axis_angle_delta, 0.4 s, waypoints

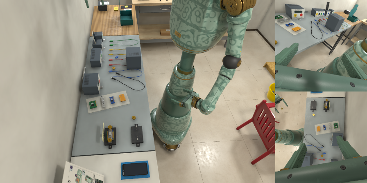R 549 -281 1526, 7 45 -89, 99 -16 0, 76. L 237 223 1066, 22 -91 -35, -96 -25 7, 110. Base. Camera 858 785 2029, -31 -57 -76, -88 48 1

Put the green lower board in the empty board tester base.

right position: 0.1 0.3 0.0; rotation: -0.90 0.43 0.10 0.2
left position: 0.1 0.2 0.0; rotation: -0.73 0.64 -0.24 0.2
base: 4.7 9.4 -1.2
